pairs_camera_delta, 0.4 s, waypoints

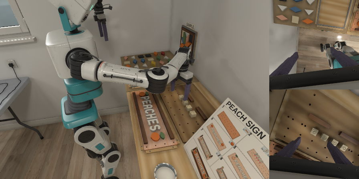R 273 25 943, 6 82 57, 48 47 -74, 104. L -236 -406 1183, 8 82 56, 41 49 -77, 128. Base. Camera 635, -8 -82 -56

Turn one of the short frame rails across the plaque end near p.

R: position x=+75 y=-12 z=+25 rotation rx=+1.5 ry=+17.1 rz=+10.9 grip=+9 | L: position x=+0 y=+0 z=+0 rotation rx=-0.1 ry=+0.0 rz=+0.0 | base forward=+0 left=+0 turn_left=+0.0
